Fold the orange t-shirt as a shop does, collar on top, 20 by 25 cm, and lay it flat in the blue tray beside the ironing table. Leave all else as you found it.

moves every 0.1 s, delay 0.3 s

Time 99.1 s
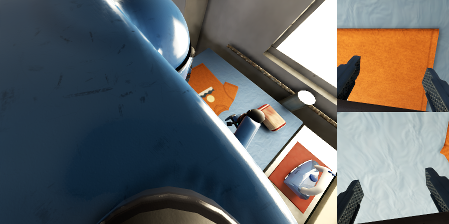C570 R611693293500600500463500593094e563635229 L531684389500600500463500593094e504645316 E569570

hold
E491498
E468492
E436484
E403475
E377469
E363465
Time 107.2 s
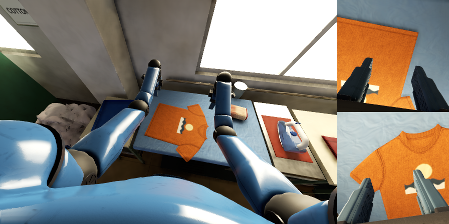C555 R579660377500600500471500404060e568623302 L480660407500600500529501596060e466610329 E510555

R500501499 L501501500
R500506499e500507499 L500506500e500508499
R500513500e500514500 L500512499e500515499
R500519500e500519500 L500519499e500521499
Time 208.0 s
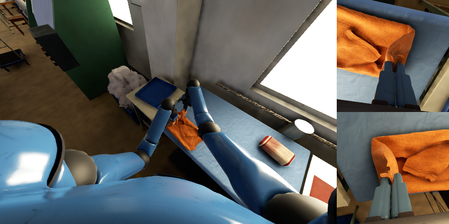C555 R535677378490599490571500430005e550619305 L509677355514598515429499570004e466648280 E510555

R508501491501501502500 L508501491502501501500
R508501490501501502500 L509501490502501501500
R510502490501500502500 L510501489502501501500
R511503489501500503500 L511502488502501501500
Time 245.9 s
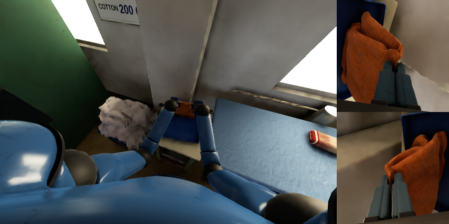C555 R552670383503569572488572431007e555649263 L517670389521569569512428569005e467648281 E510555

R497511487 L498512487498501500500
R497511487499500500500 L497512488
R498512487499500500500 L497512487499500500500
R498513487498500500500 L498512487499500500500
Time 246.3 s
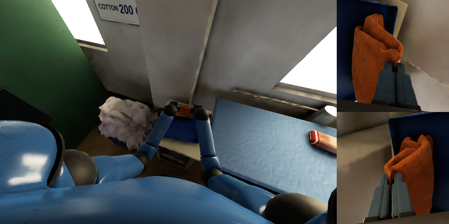C555 R551675377503571571487570430007e555650258 L516675383521571567513430570005e465649276 E510555

R498513487498500501500 L498512487498500501500
R498512487498500501500 L498513487498500501500
R498512487 L498513487498500500500
R498512487498500500500 L498512487498500500500
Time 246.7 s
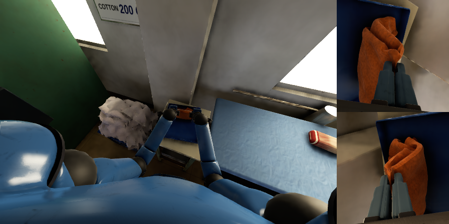C555 R550681371503572569487569428007e556652253 L515680378520572566513431571005e462651271 E510555

R497512487 L498511487498500500500
R497512487498500501500 L497512487498500501500
R498511488498500501500 L497512488498500501500
R498511488498500500500 L498512488498500500500
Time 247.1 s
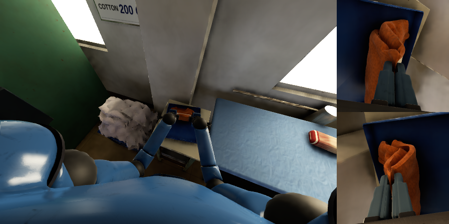C555 R549686366503574567487567427007e556652247 L514686372520574564513433573005e460652267 E510555

R498512488498500500500 L498512487498500500500
R498511488498500501500 L498511488
R498511488 L498510488498500501500
R498510488499500500500 L498510488
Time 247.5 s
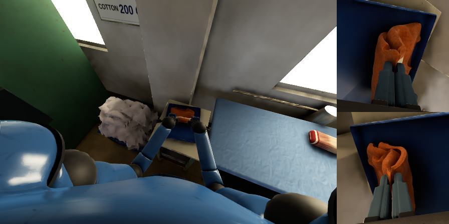C555 R548691360502576565487565425007e556653243 L513691366520576562513436575005e458653263 E510555

R498510488498500500500 L498510489498500500500
R498510489498500501500 L497510489
R498510489498500501500 L498510489498500500500
R498510489498500500500 L498509490498500501500
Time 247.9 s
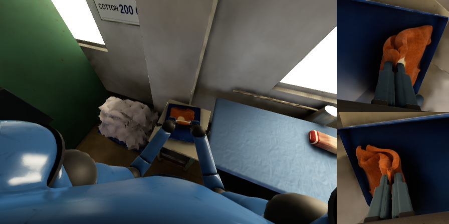C555 R547696355502577563487563423007e557653239 L512696361519578560513438577005e456653260 E510555

R498509490497501500500 L498509489498500501500
R498508490497501501500 L498509490497500501500
R498508490497500501500 L498508491497500500500
R499508491 L499507491497500500500
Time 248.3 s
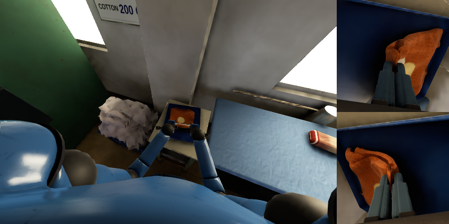C555 R546701351502580560486560421007e557653236 L511700357518580558514440579005e454653257 E510555

R499507492498500500500 L499507491
R498506492497500501500 L498507492498500501500
R498506492 L498507492498501501500
R499506493498500500500 L499506493498501500500
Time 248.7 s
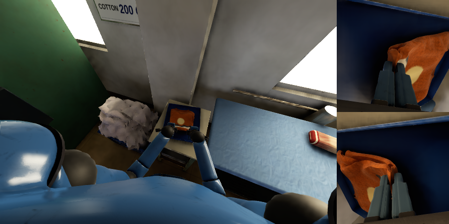C555 R546704347501582558486557419007e558653234 L511704353518582555514443581005e453653256 E510555

R499505494498500500500 L499505494498500500500
R499503496 L499503496
R500501498 L500501498
hold
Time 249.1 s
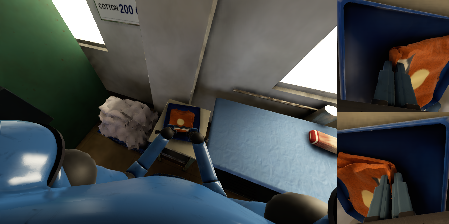C555 R545707344501583555486555418007e558653233 L510707350518583552515445582005e452653255 E510555

hold
R500501499 L500501499
R500503498501500500500 L500503498501500500500
R499504497502500500500 L499504497502500500500
R499504496502500500500 L499504497502500499500
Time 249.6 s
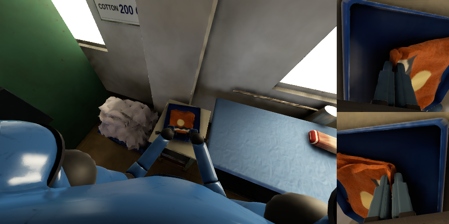C555 R545707343500583555485555417007e558653232 L510707349518584552515445583005e452653254 E510555

R499505496502500499500 L499505496502500499500
R499505497 L499505497502500500500
R500505497501500500500 L500504497
R500504498501500500500 L500504498501500500500
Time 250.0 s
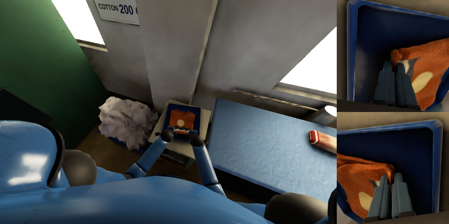C555 R545709342501582558486557419007e559653230 L510709348519582555514443581005e451653252 E510555

L499503498
R500501499500500500500
hold
hold
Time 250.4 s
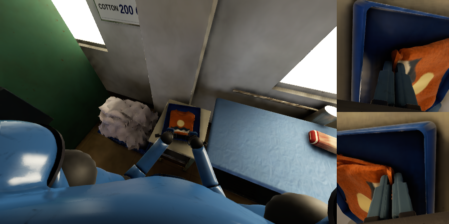C555 R544710341501581559486559420007e559653228 L510710347519580557514441579006e450653251 E510555

hold
hold
L500501500
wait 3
R500500500499500500514 L500500500499500500514
R500499500
L500500500
hold
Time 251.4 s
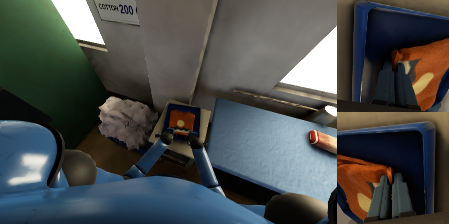C555 R545710341501580560486559421007e559653228 L510710347519580557514441579006e450653251 E510555

hold
R500499500 L500499500
R500497497 L500497497
R499494494 L499494494499500500500
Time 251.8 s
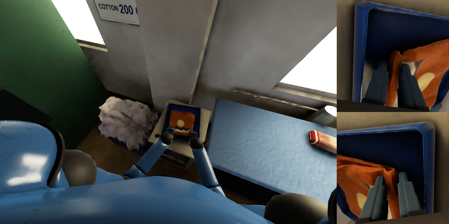C555 R544710341501581559486559420021e559653228 L509710347519581556514441580020e450653251 E510555

R498492493499500500500 L499492493
R498491493 L499491492499500500500
R499489492499500501500 L498489492499500501500
R499488492498500501500 L498488493499500501500
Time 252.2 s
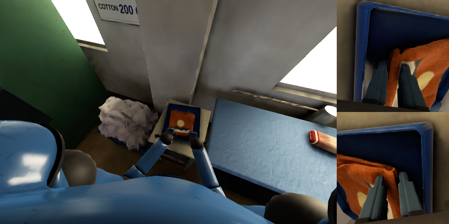C555 R544709339501581559486558420021e559653226 L509708345519581555514442580020e449653250 E510555

R499487493 L499487493499500500500
R499486494499500500500 L499486493499500500500
R499485494 L499484494499500500500
R499483494 L499483495
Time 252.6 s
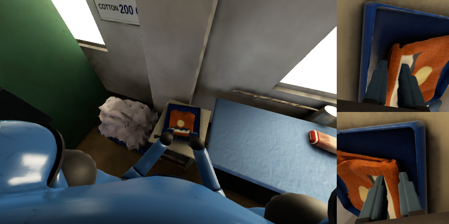C555 R544704336501582557486557419021e560653224 L509704342518582554514443581020e447653248 E510555

R499482495 L499483495
R499482496 L499483495
R499483496 L499483495
R499483495 L500483495
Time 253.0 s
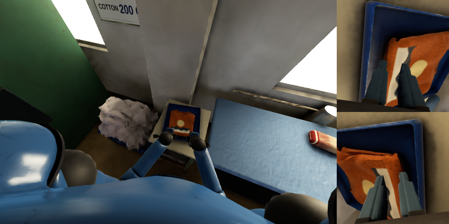C555 R543696333501582557486556418021e561652222 L508696339518583553514444582020e446653247 E510555

R499484494 L499484495
R499485493 L499485494
R499486492501500500500 L499486492501500500500
R498487491 L498486491502500500500
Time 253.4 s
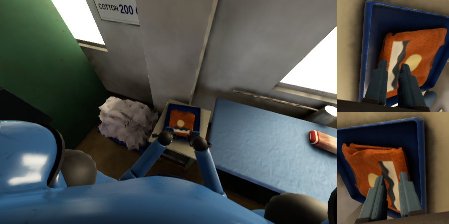C555 R543689331501582557486556418021e561652221 L508689337518583553514444582020e445653246 E510555

R498488491501500499500 L498488490
R498489491501500499500 L498489490501500500500
R498490491501500500500 L499490491
R499491491501500500500 L498492491501500500500
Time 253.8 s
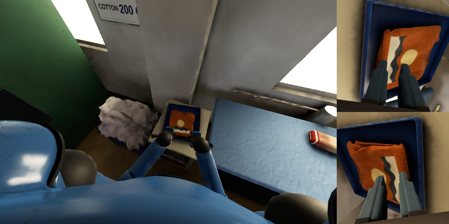C555 R542683327501582557486557419021e562652218 L507683333518582555514443581020e443653244 E510555

R499493492501500500500 L498493492
R499494493 L499494493
R499496496 L500497496
L500499499
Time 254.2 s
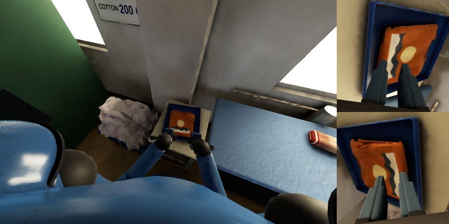C555 R542679323501581559486558420021e564651214 L506679329518581556514442580020e440652242 E510555

R500500500
hold
R501500500501500500540 L499499500500500499540
R506498498501500500540 L493498500500500499540
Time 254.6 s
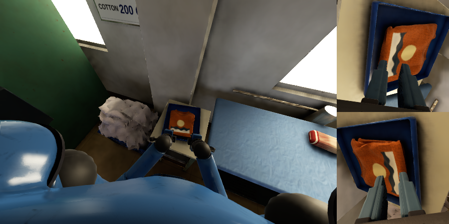C555 R541677322501581559486559420021e564651214 L506677328518581556514442580020e440652242 E510555

R512496495500500500540 L487497500500500500540
R516495493500500500540 L482495499500500500540
R520495492500500500540 L479493499501500500540
R522494491500500500540 L476494500500500500540
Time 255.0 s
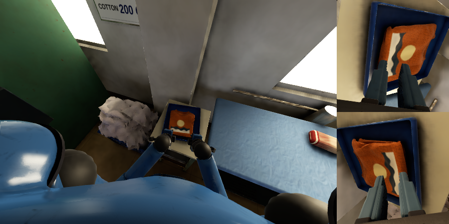C555 R543677321501580560486559421021e564650211 L504677328519581556514442580029e439652240 E510555

R523493491500500500540 L475493500500500500529
R524493491500500500530 L475493500
R524493492 L475493500
R523493492 L476493500
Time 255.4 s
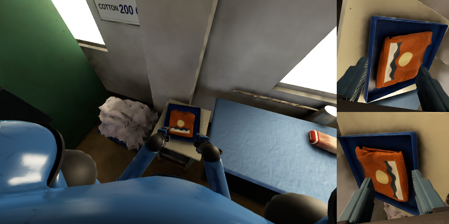C555 R552674318501580560486559420071e561649206 L494674328519581556514441580087e437650233 E510555

R521494492 L478494500
R518495493 L481495501
R514496495 L484496501
R508498498 L491498500
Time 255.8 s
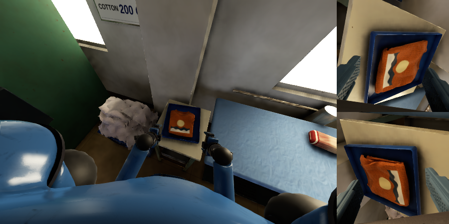C555 R562671314501580560486559420094e554648203 L484671328519581556514441580094e439648226 E510555

R503499499
hold
R500500500
hold
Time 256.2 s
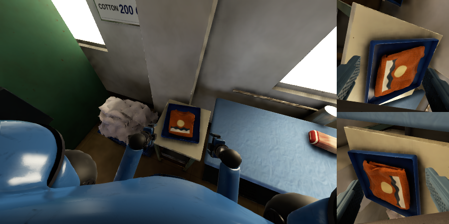C555 R567670312501580560486559421094e551647203 L478670328519581556514441580094e440648224 E510555

hold
hold
hold
hold
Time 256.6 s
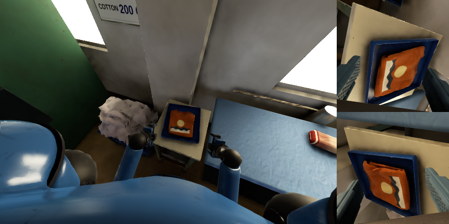C555 R567670312501580559486559420094e551647203 L478670328519581556514441580094e440648224 E510555

hold
hold
hold
hold
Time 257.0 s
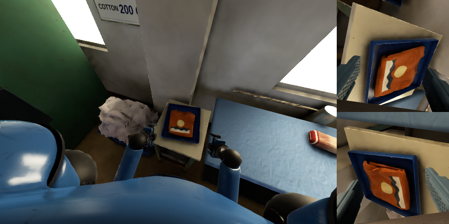C555 R567670312501580559486559420094e551647203 L478670328519581556514441580094e440648224 E510555

done
